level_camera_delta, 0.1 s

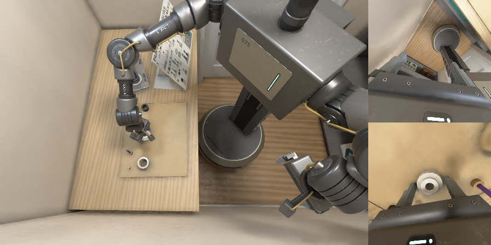R -261 1018 289, 0 100 0, -42 0 -91, 73. L 264 574 30, 8 99 7, -42 -3 91, 110. Base. Camera 1045, -5 94 33, 100 5 0

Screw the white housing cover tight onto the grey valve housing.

R500499500499500500474 L500500500 B500500500
